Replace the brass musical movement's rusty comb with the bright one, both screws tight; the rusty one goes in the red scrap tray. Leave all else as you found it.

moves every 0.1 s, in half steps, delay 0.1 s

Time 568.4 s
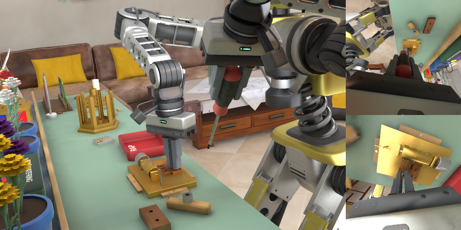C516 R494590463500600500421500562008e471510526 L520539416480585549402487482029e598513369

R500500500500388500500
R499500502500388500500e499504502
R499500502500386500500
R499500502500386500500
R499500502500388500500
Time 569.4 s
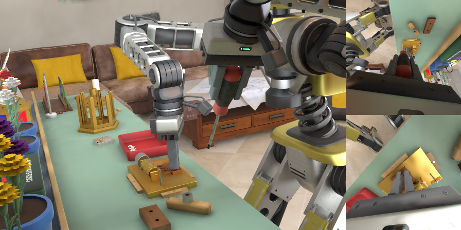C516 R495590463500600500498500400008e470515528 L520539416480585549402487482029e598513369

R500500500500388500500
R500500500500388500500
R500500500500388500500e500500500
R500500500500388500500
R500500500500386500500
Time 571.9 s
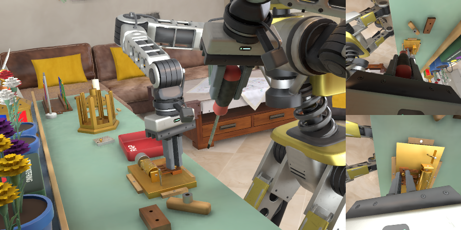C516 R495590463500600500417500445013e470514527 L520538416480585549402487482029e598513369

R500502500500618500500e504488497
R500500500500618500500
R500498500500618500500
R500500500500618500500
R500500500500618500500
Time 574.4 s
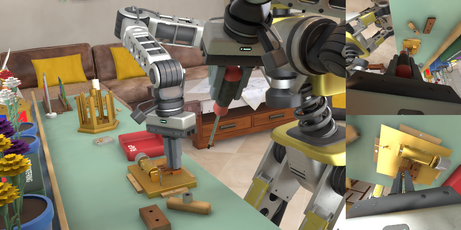C516 R495590463500600500421500562008e471510526 L520539416480585550402487482029e598513369

R500500500500386500500
R500500500500386500500
R500500500500388500500
R500500500500388500500e498502504
R500500500500388500500
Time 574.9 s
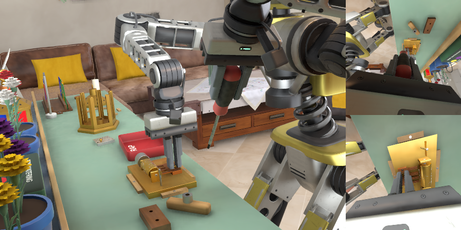C516 R495590463500600500407500462008e470514527 L520539416480585549402487482029e598513369

R500500500500388500500
R500500500501388498500
R500500500501386498500
R500500500500386500500
R500500500500388500500e499502502
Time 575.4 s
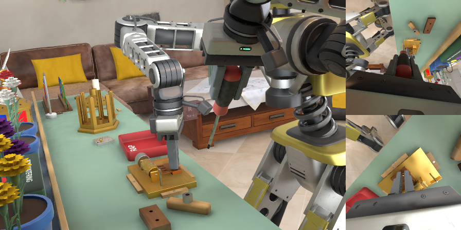C516 R495590463500600500498500400008e470516528 L520539416480585549402487482029e598513369

R500500500500388500500
R500500500500388500500
R500500500500388500500
R500500500500386500500
R500500500500386500500e500500500
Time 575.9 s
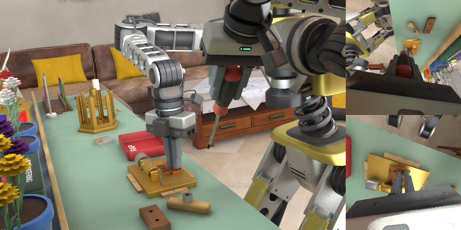C516 R495590463500600500586500449008e470517528 L520539416480585550402487482029e598513369

R500498500500396500500
R500496500500434500500
R500496500500476500500
hold
hold
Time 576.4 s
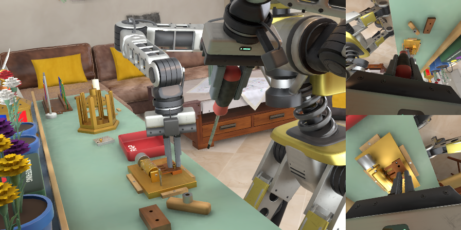C516 R494589463500600500600500508008e469518529 L520539416480585549402487482029e598513369

hold
R500494500
R499488502
R495476509500508500500
R488466519500522500500
R470464541500544500500
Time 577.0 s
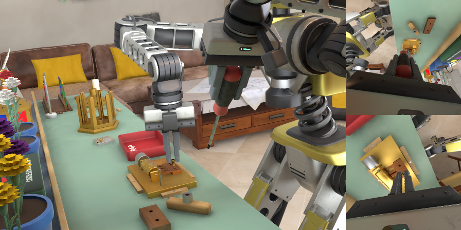C516 R494586463500600500600500505008e469516530 L520539416480585550402487482029e598513369

R453468566500564500500
R438480587500576500500
R430492599500580500500e507490614
R427500604500582500500e516496614
R427500604501584498500e524502608
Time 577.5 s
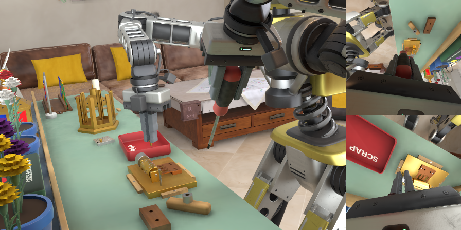C516 R479580485500600499582500442008e469512553 L520539416480584550402487482029e598513369

R425500608503586499500
R422500609502586501500
R423500607502584501500
R426500606500582500500
R429504601500582500500
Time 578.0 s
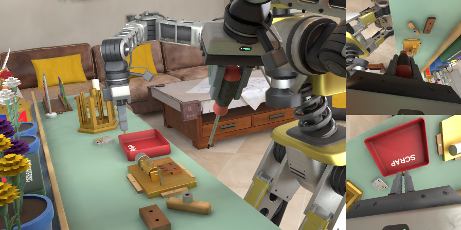C516 R458580514500600500515500401008e478515581 L520539416480584550402487482029e598513369

R433510596502582501500e534510548
R446526576502580501500e521508529
R462538553502574501500
R480540530502554501500
R491530513500534500500
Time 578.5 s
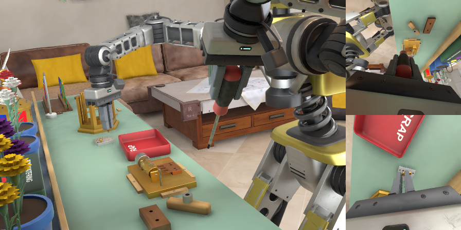C516 R444585534500600500449500414008e485519592 L520539416480585549402487482029e598513369

R496516503500516500500
hold
hold
hold
R500502500
R501508498
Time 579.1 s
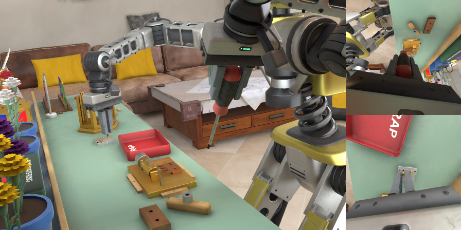C516 R443589536500600500436500423008e485520592 L520539416480585549402487482029e598513369

R501510498
R500510500
R500508500
R500508500
R500508500
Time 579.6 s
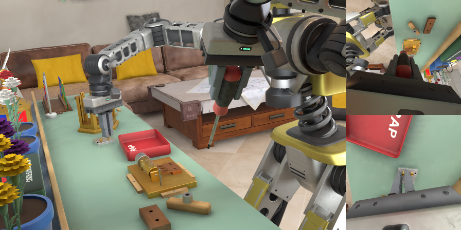C516 R443591535500600500436500423008e485521592 L520539416480585549402487482029e598513369

R500510500
R500508500
hold
hold
R500500500500500500505
hold
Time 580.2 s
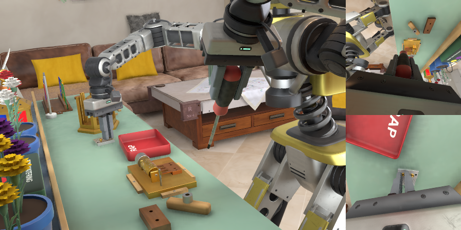C516 R443593535500600500436500423008e485521592 L520539416480585549402487482029e598513369

hold
hold
hold
R500494500
R501486498500498500540
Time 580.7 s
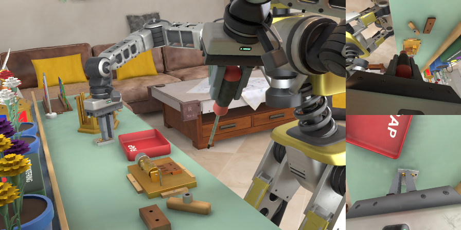C516 R443593535500600500436500423013e485521592 L520539416480585549402487482029e598513369

R506466492500490500540
R513446484500480500540
R526438466500470500500
R541444445500464500500
R555464422500460500500e479472467
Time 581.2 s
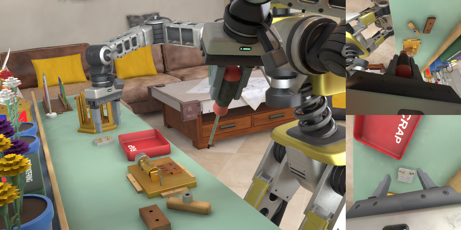C516 R445584533500600500445500417070e485518592 L520539416480585549402487482029e598513369

R566484406500458500500
R571496399500458500500
R573500400498460499500
R573502400498460499500
R574502398500460500500e465484406
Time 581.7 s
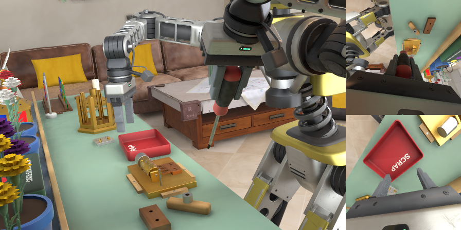C516 R464577507500600500484500401070e477513577 L520539416480585549402487482029e598513369

R573500396500460500500e471478393
R575500397500458500500
R574502398498460499500
R569508403498462499500
R555524422500472500500
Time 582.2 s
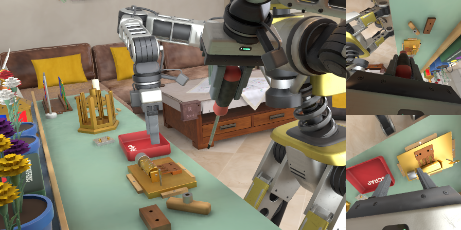C516 R484578479499600500522500402070e469509548 L520539416480585549402487482029e598513369

R539540446500482500500
R522542471498490499500
R509534487
R503520495
hold
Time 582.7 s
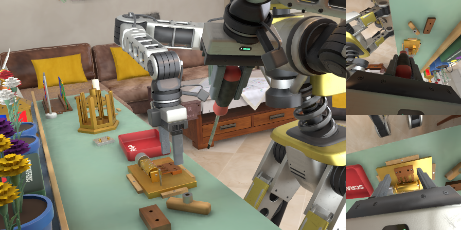C516 R494586466500600500538500407070e469514532 L520539416480585549402487482029e598513369

hold
hold
R499512502e500498500
R497522501500502500500
R498522499
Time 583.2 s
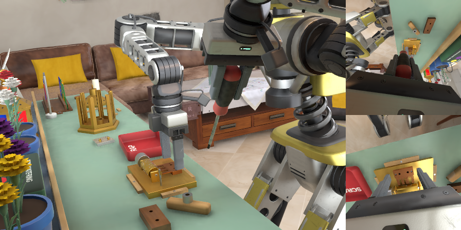C516 R494589466500600500537500407070e469515531 L520539416480585549402487482029e598513369

R500518500
R500512500
hold
hold
R500500500500500500477
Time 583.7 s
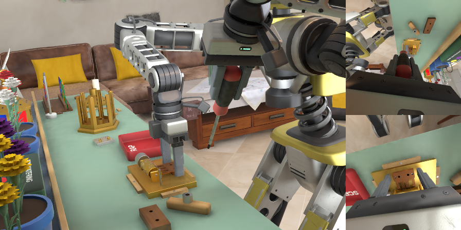C516 R493593466500600500537500407070e469517530 L520539416480585549402487482029e598513369

hold
hold
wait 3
R500494500
R499488502
R498478504
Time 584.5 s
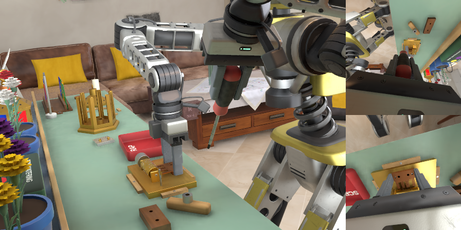C516 R493592466500600500537500407055e469517530 L520539416480585550402487482029e598513369

R497466510
R493450523
R485440539
R475452563
R468470585
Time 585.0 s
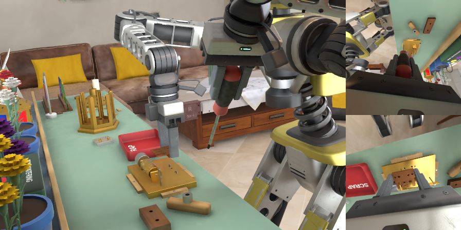C516 R492583469500600500537500407055e469511538 L520539416480584550402487482029e598513369

R463486600e509496615
R460496610e520502620
R459502612e530512618
R460508605e537516608
R467522582
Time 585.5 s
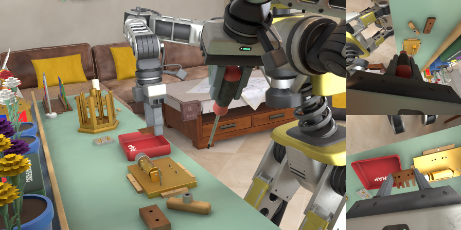C516 R483578495500600499537499407055e473511569 L520539416480584550402487482029e598513369

R477534558
R487534534
R494526517
R499514506
hold
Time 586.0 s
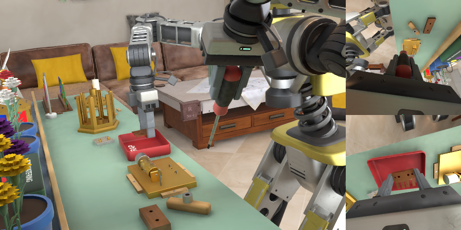C516 R476585512500600500537500407055e479517583 L520539416480585549402487482029e598513369

hold
R498512499
R498526499
R500538500
R500540500
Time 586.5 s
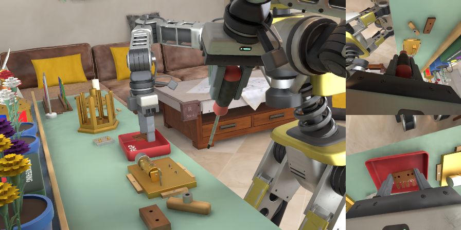C516 R476588512500600500537500407055e479518583 L520539416480585549402487482029e598513369

R500530500
R500516500500500500515
R500506500
hold
hold
